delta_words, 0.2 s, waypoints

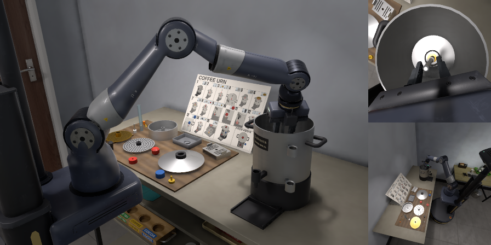R 288 451 963, 0 94 34, 100 0 0, 35. Base. Camera 1460, -2 38 93, 100 6 0

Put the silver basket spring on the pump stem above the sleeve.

R up 48
